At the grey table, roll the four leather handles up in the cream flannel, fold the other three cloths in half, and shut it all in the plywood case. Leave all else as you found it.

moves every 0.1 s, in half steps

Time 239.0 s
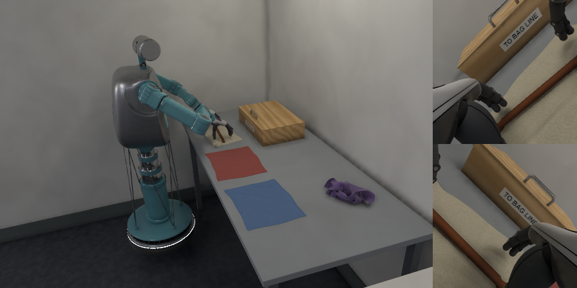C526 R487732749505600502596495528085t515497624i521597625m504597625e462675668 L469732793505600502404505473085t515504625i521404626m504403625e408679851

R497504498 L494504498
R494504498 L496504499
R494504498 L496502499t500499500
R496504499 L496502499
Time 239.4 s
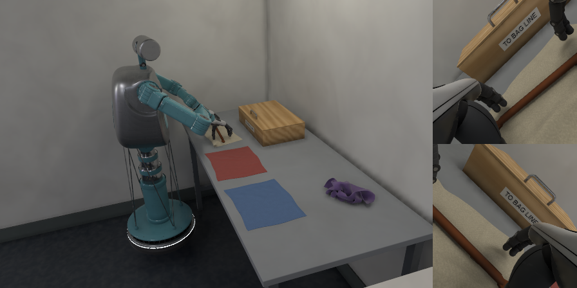C526 R486732749505600502596495528085t515497624i521597625m504597625e462676668 L468732793504600502404505473085t515504625i521404626m504403625e408679851

R497504498 L497502500500500497500
hold
L500504500
hold
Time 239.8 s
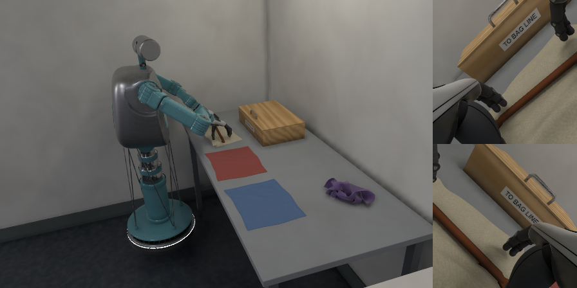C526 R485732749504600502596495528085t515497624i521597625m504597625e462676668 L468732793505600501404506473085t515503624i521404626m504403625e407680851

L500502500
Rt500500501
hold
hold
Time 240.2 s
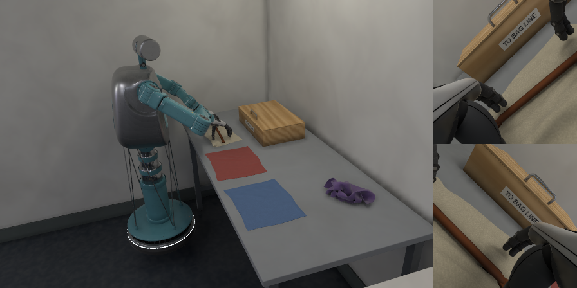C526 R485732749504600502596495528086t515496625i521597625m504597625e462676668 L468733793505600502404506473085t515503624i521404626m504403625e407680851

Rt500502500 Lt501499499
hold
hold
Lt500501500
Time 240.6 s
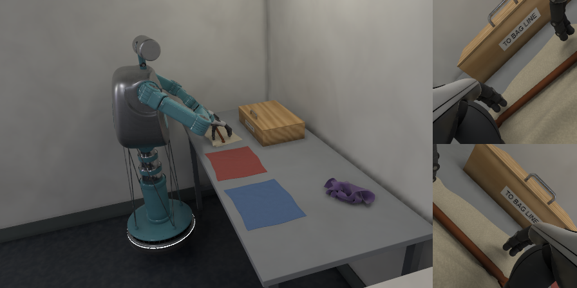C526 R486733749505600502596495528084t515497625i521597625m504597625e462676668 L468733793505600502404506473084t516502624i521404626m504403625e407680851

hold
Rt500494499i500506499m500506500 Lt499504501i500496500m500496500
R497500500t500491498i500507499m500509500 L498500499t500508500i500492499m500491500
R496500499t500492499i500507499m500507500 L494500498i500493499m500492500
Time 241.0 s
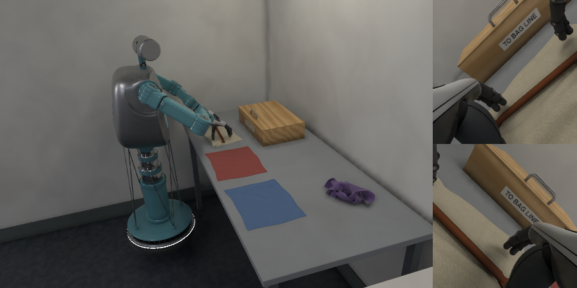C526 R485733749505600502596495528094t515493624i521601625m504602625e462676668 L468733793506600502404506473093t515507624i521399626m504399625e407680851

R496502499 L492500497i500496499
R494502498498500499500m500501500 L491500498
R494500498 L493500500t500501500
R493500500 L493500500
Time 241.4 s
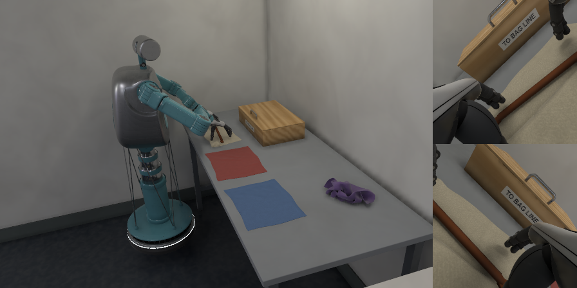C526 R484733748505600501596495528096t515489623i521605624m504605625e461676668 L466733792505600501404506473096t516511623i521395625m504395625e407680851

R494502498 L492500497499500502500t499501500
R494502498 L494500498
Rt501499500 L496500499
R498500499
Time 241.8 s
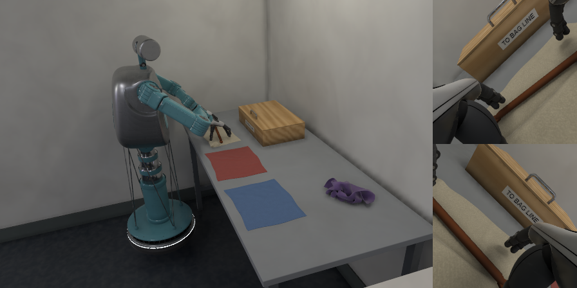C526 R483733748505600501596495528096t515488623i521605624m504605625e461677667 L465732792505600501404505473096t515511623i521395625m504395625e406680851

hold
R500500500501500498500 Lt500501500
hold
hold
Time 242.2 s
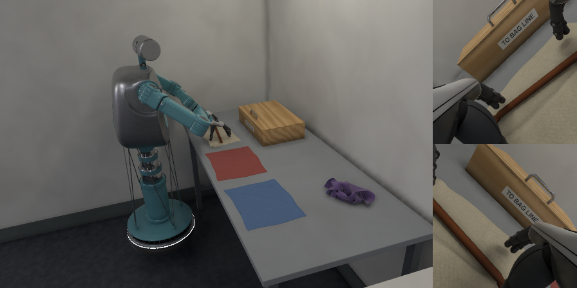C526 R483733748505600502596494528096t516488623i521605624m504605625e461677667 L465732792505600501404505473096t515512623i521395625m504395625e406680851

hold
R500502500498500503500t500501500 L500502500500500503500
R500504500498500506500 L502504501500500507500
R502506501498500509500 L504506501497500510500t501499500
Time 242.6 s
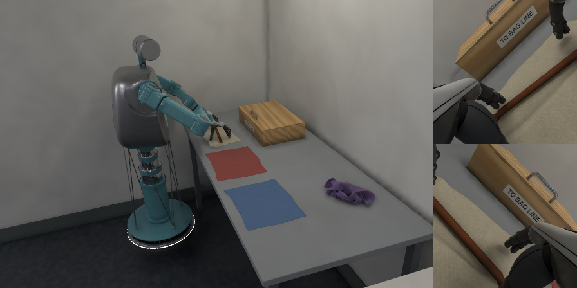C526 R483733748502600500596498528096t516489623i521605624m504605625e461677667 L465733792501600501404501472096t515512623i521395625m504395625e407680851

R502506501497500510500t499500500 L504506501496500512500
R502504501497500510500 L503504500497500510500
R500502500498500506500 L502502501497500508500
R500502500499500504500 L500502500t499500500
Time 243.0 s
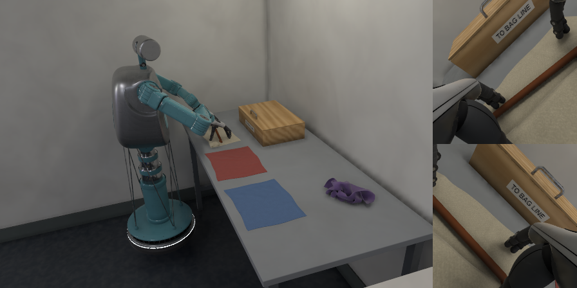C526 R483734748496600499596504528096t515489623i521605624m504605625e462676668 L465734792494600498404494473096t516511623i521395625m504394625e408679851

hold
R500500500500500500500
hold
Rt501500500
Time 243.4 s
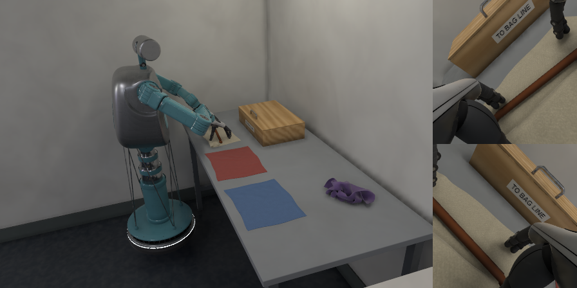C526 R483734748496600499596504528096t515489623i521605624m504605625e462676668 L465734792494600498404494473096t515511623i521395625m504395625e408679851

Rt501505501i500493501m500496500 Lt500493501i500504501m500504500
R498500499t500511501i500492501m500491500 L498500499t500488501i500509501m500510500
Rt500510501i500493501m500488500 L494500498500500503500t500486501i500513500m500512500
R496500499t500504501i500495500m500495500 L494500498i500511500m500512500
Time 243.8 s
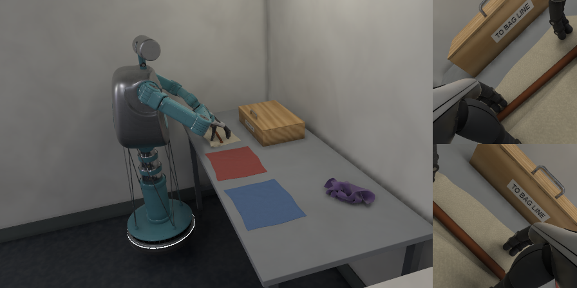C526 R483734748496600499596504528082t515499626i521597626m504595625e462676668 L464734792493600498404493473079t515500624i521407625m504405625e408679851

Ri500495500m500495500 L494500498i500511499m500512500
R496502499t500499499 L494500498i500505500m500505500
Rt500502499 L493500500499500502500t500500498i500504500m500505500
R497500498499500502500 L494500498t500503499i500503500m500501500
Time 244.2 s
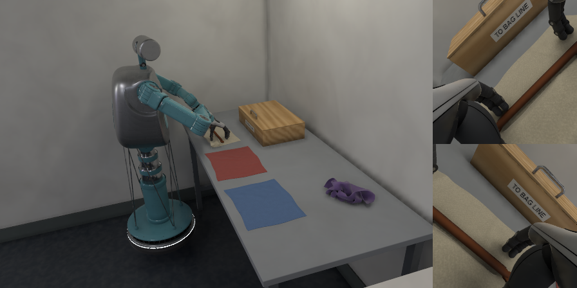C526 R482734748496600498596504528078t515499625i521592625m504592625e461676668 L463734792493600498404492473067t515495624i521414625m504414625e407680851

L494500498t501492501i500510500m500506500
R498500499t500512501i500490500m500494500 L494500498t500497500i500501500m500501500
R496500499t501522501i499484500m500490500 L496500499500500503500t500493500i500504500m500502500
Rt501517501i499487500 L496500499t500499499i500495500m500499500
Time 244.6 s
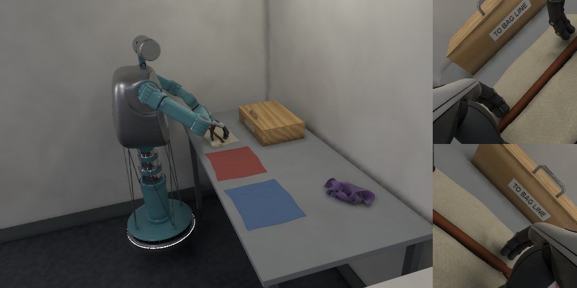C526 R481734747495600498596505528055t516513625i521581626m504586625e461676668 L462734791492600498404491473058t515490625i521419625m504416625e407680851

R497500500t500508499m500494499 L496500499i500497500
R497500500t500503498i500495499m500492499 L494502498t500501500
R496500499t500501499 L494500498499500502500
R497502498m500494500 L494500498
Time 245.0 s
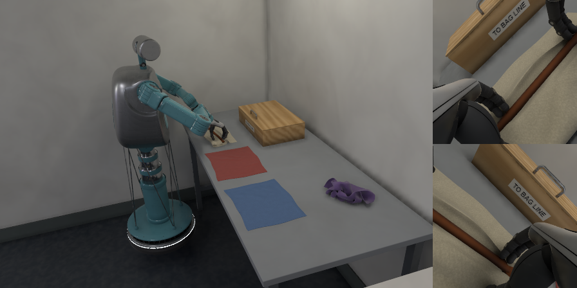C526 R480734747495600498596505528046t516516624i521576625m504578625e461677668 L461734791491600497404490473060t515491624i521416625m504416625e407680851

R497502498m500496500 L494500498
Rt499500500
hold
hold
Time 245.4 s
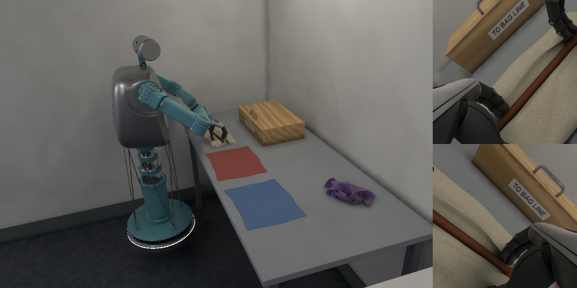C526 R480734747495600498596505528046t515515624i521575625m504576625e461677668 L460734791491600497404490473060t515491624i521415625m504416625e407680851

Rt500501500i500499501
hold
hold
Rt500501500
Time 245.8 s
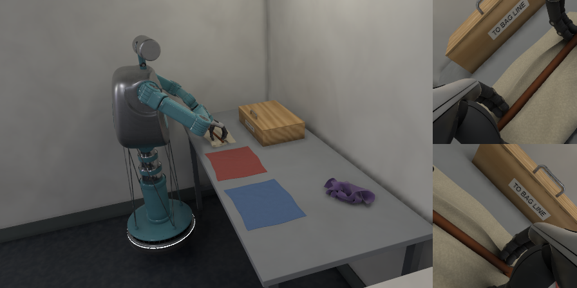C526 R480734747495600498596505528046t515515624i521575626m504576625e461677668 L460734791491600497404490473060t515491624i521415625m504416625e407680851

hold
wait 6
R502496501499500504500 L502496501500500503500
R502490501498500509500i501500500m500499501 L502490501499500504500
R502486501498500509500t500499500i500503500m500502501 L502488501498500506500
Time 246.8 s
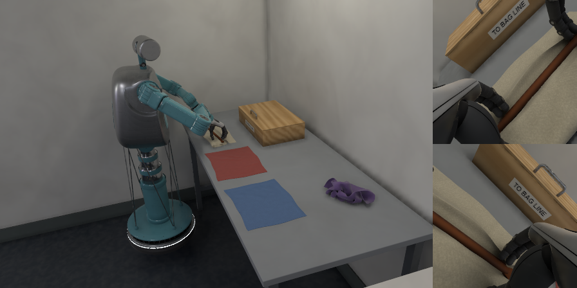C526 R480733747492600498596508528045t515515624i521575626m504575625e462676668 L460733791489599497404489473060t515491624i521415625m504416625e407680851

R502488501498500509500t500499500i500505500m500504501 L502490501
R502492501m500504500 L502494501
R503496500499500502500 L500498500499500502500
hold
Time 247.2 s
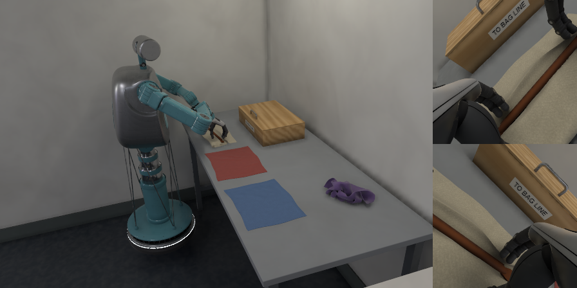C526 R480731747488599497595512527050t515514624i521579626m504579626e463675668 L460732791487599496405486473060t515491624i521415625m504416625e408679851

R500500500
hold
R500502500t500506500i500495500m500495500 L503500500t500494500i500506500m500505500e507494500
R503502500499500502500 L504500501500500503500t500489500i500511500m500511500
R504500501499500504500i500494500m500494500 L506500502499500504500t500488500i500512500m500512500
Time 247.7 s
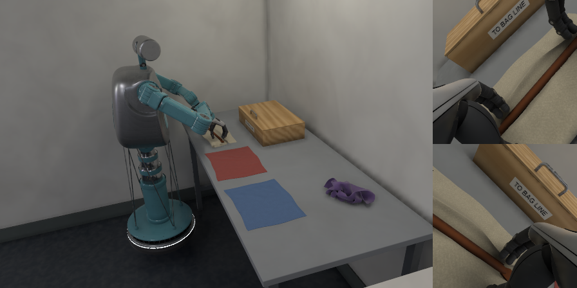C526 R481732747488599496595513527043t515518625i521576626m504576626e463675669 L460732791486599496405485473051t515486625i521421625m504420625e409678851

R506498502498500506500t500501500i500498500m500499500e506490505 L509500502499500504500t500496500i500502500m500501500
R504500501498500506500t501508499i500494499m500497499e506490505 L507500500499500504500t501486498i499508499m500504499
R504502501499500504500t500501500i500498500m500498500 L506500502499500504500t500498500i500502500m500502500
R503500502499500504500t500505499i500495499m500497499 L506500502498500503500t500493498i500506499m500504499
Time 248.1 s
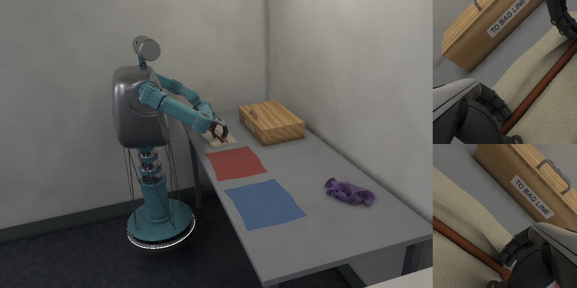C526 R481732747484599495595517527033t516523624i521571625m504573625e464673669 L462732791483598495405482473031t516474624i521429625m504427625e410677851

R503498502499500504500t500499500i500501500m500499500 L508500503498500503500t501485496i500512498m500508499
R504500501499500504500t500499500 L508500503499500504500t500503500i500499500m500501500
R504500501499500504500 L506500502499500504500m500499501
R504500501 L506500502
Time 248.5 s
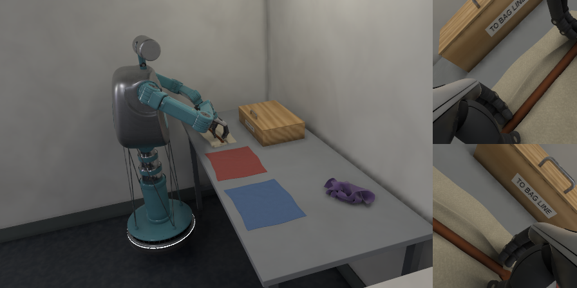C526 R482732748481598494594520527034t515523624i521571625m504572625e464673670 L463732792480598494406479473027t516473623i521431625m504430625e410677850

R502500501499500502500 Lt499505501
hold
hold
hold
R500502500 L500502500
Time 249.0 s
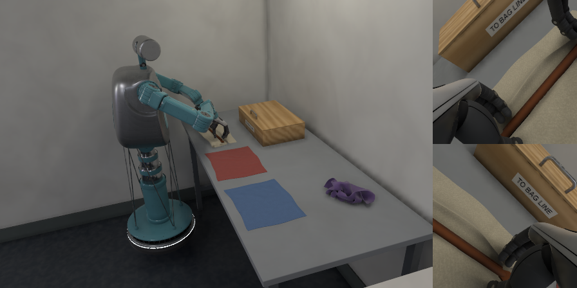C526 R482732748480598494594521527034t515522624i521571625m504572625e464673670 L464732792480598494406479473035t515478624i521429625m504429625e411677850

R500506500501500498500 L498504499
R500510500 L498508499
R498510499500500497500 L500510500501500498500
R500508500500500497500 L500508500
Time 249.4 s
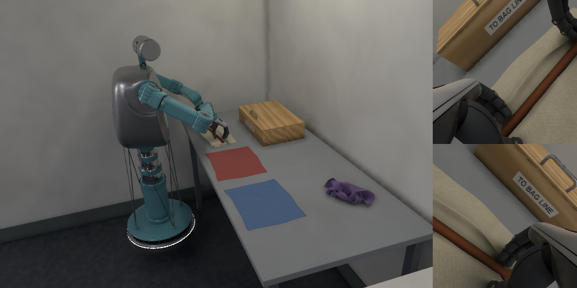C526 R482733748481598494594519527034t515522624i521571625m504572625e464674670 L463733792480598495406479473035t515478624i521429625m504429625e410677850

R500506500501500498500
L498502499
L500502500
hold
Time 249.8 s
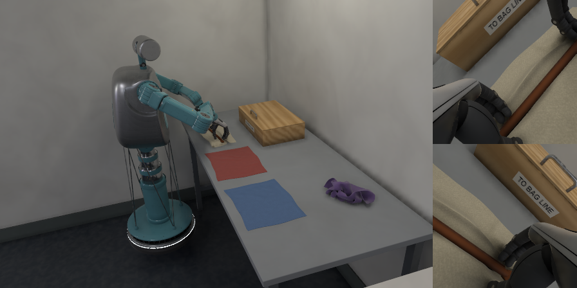C526 R482734748482598495594519527034t515522624i521571625m504572625e464674670 L463734792480598495406480473035t515478624i521429625m504429625e410678850

hold
R498502499500500497500t500497500i500503500m500503500 L498500499500500497500t500502500i500498500m500497500
R496502499501500496500t500495500i500504500m500504500 L496500499501500496500t500505500i500495500m500495500
R494502498502500494500t500494500 L496500499501500496500
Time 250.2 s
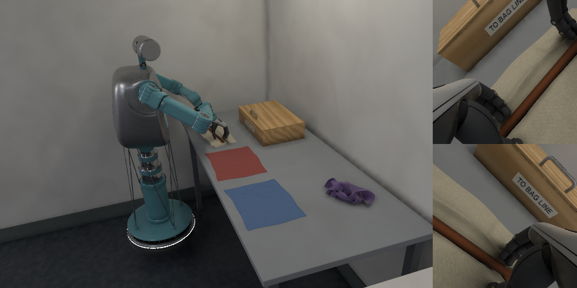C526 R482734748484599495595517527040t515519624i521574625m504574625e463674670 L463734792482598495406481473040t515481624i521426625m504425625e410678850

L497502500501500496500t500504500
R496502499501500496500t500496501 L497502498501500496500t500501500
R496502499501500496500 L496500499502500497500
R496502499502500494500 L496500499502500497500
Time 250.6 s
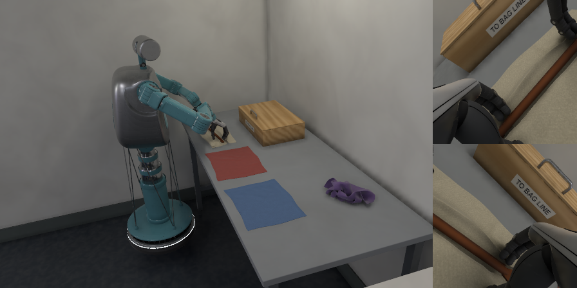C526 R481733748487599496595514527044t515516625i521575625m504576625e463675669 L462734791485599496405484473044t515483624i521424625m504424625e409678850

R496504499t500499500 L497502498501500496500
R497504498500500497500t501500500 L498502499t501500500
Rt501500500
Lt501500501
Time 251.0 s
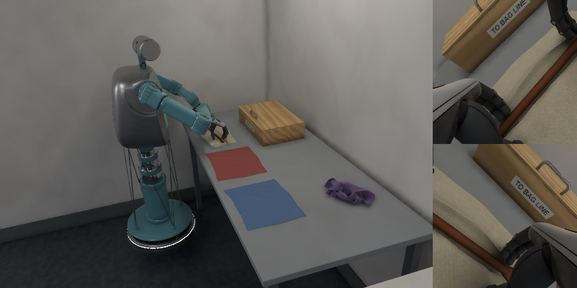C526 R481733747488599496595512527044t515516625i521575625m504576625e463675669 L462734791486599496405486473044t515482624i521424625m504424625e408679851

Rt500501500
hold
hold
hold
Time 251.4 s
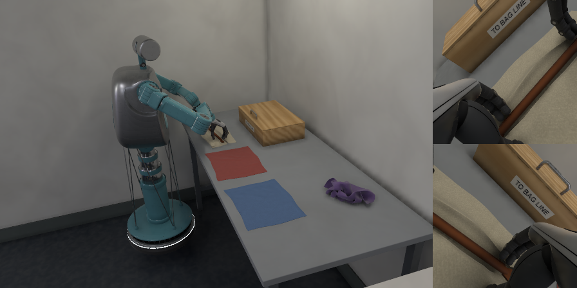C526 R481733747488599496595512527043t515517624i521575625m504576625e463675669 L462733791486599496405486473044t515483625i521424625m504424625e408679851

Lt501500500
hold
Rt499501500
Lt501499499
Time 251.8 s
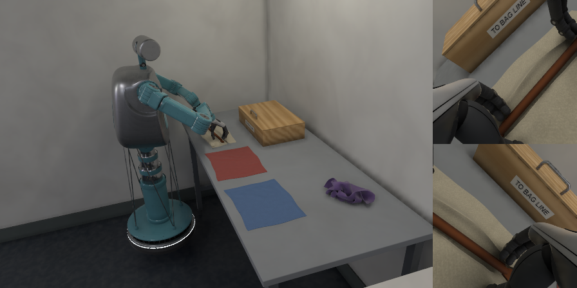C526 R481733747488599496595512527043t515518624i521575625m504576625e463675669 L462733791486599496405486473045t515483625i521424625m504424625e408679851

Lt501498499
hold
R500502500501500498500
hold
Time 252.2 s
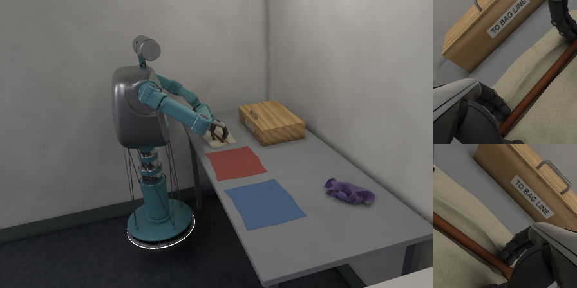C526 R481734747489599497595512527042t515518624i521575625m504576625e462675669 L462734791486599496405486473043t515482624i521424625m504424625e408679851

hold
Rt500499500 Lt501499501
Rt501503500i500497500m500497500 Lt500497501i500503501m500503500
R500500500499500502500t501505500i500495500m500496500 Lt500496500i500504500m500505500
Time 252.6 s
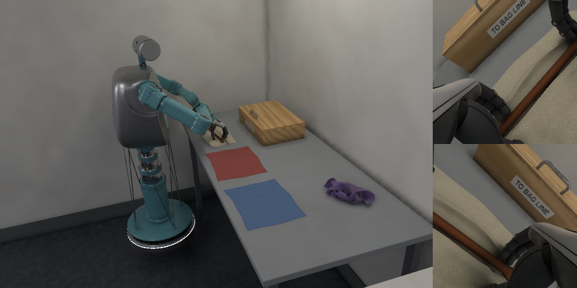C526 R481734747489599497595512527039t515519624i521574625m504574625e462675669 L462733791486599496405486473041t515481625i521425626m504425625e408679851

R498500499499500504500m500496500 L498502499500500503500t500495500i500505500m500505500
R497500500499500504500t500501500i500499500m500500501 L497504500499500504500t500497500i500502500m500501500
R498500499499500504500t500505499i500497500m500498500 L498502499t501494499i500504499m500501499
R498500499498500506500t500508498i500496499m500497499 L497502500499500504500t501493499i500505499m500501499
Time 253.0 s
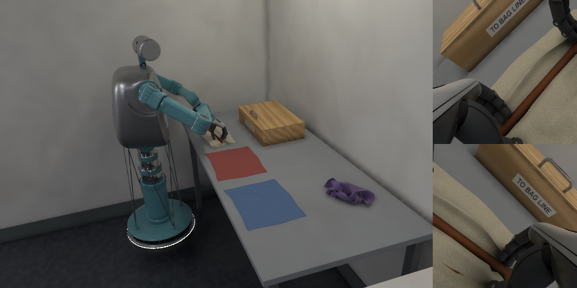C526 R480734747485599496595515527032t515524624i521570625m504572625e462675669 L462733791484599495405483473034t515477624i521428625m504429625e409679851

R498500499t500507499i500495499
R497500500499500504500 L498502499499500504500m500501500
R497502500499500504500m500499500 L497502498t500497500i500502500m500502500
Rm500499500 L498500499499500502500t499504501i500498501m500500501
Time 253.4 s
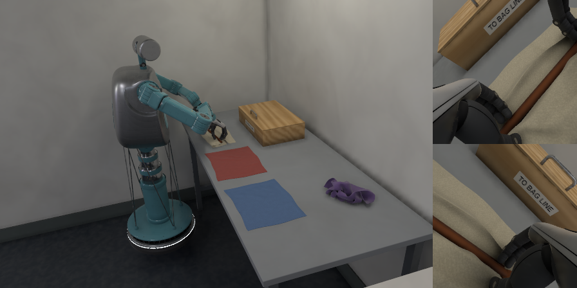C526 R480734747482598495595518527025t515528623i521567624m504569624e463675669 L461734791482598495406481473027t516473624i521431625m504430624e409679850

Rt500494501i500503501m500500501 Lt499506501
Ri500504501 Li500497501
Rt500493501 Lt500502500i500499500
Ri500501500
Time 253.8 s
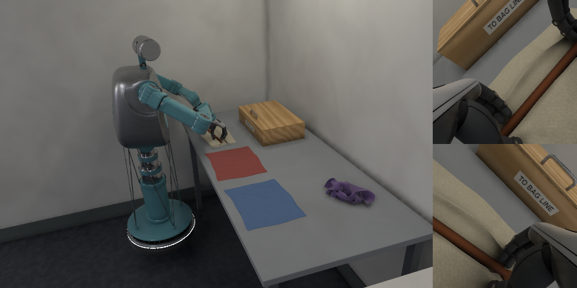C526 R480734747482598495594518527032t515523624i521570625m504570625e463675669 L461734791481598494406480473034t515478624i521429626m504429625e409679850

R500500500t501497501 Li500501500
Rt501499501
hold
Rt500501500
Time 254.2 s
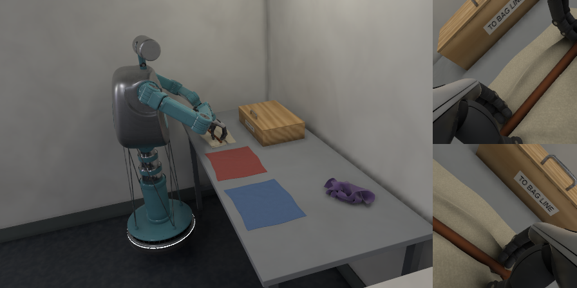C526 R480734747482598495594518527033t515521625i521570625m504570625e463675669 L461734791481598494406480473033t515477624i521430626m504429625e409679850

Rt500501500
Rt500502499
hold
Rt500502499
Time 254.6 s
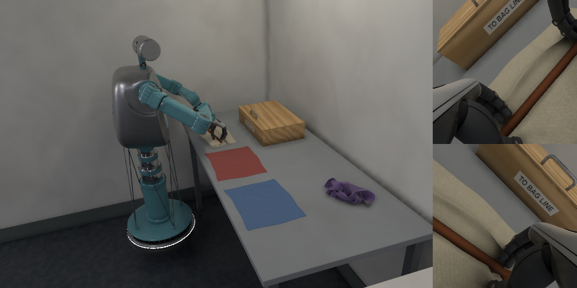C526 R480734747482598495594518527032t515523624i521570625m504570625e463675669 L461734791481598494406480473033t515477624i521430626m504429625e409679850

Rt500501500
hold
Rt500499500i500501500m500502500 Li500499500m500499500
R500498500498500506500t500495500i500504500m500505500 L500498500498500506500t500503500i500496500m500496500
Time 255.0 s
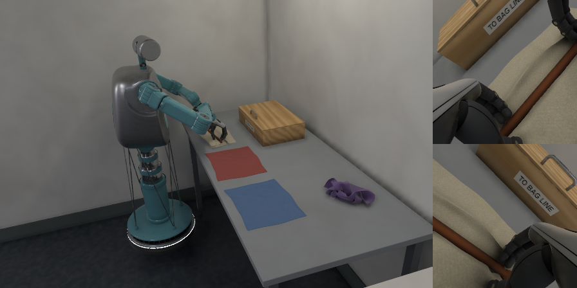C526 R480734747482598495594519527032t515523624i521571625m504570625e463675669 L461734791481598494406480473033t515477624i521429626m504429625e409679850

R502496501496500515500 L502496501496500512500
R504494501493500522500 L504496501494500521500
R506494502492500527500t500499500 L506494502494500528500
R504494501494500525500 L504494501494500525500
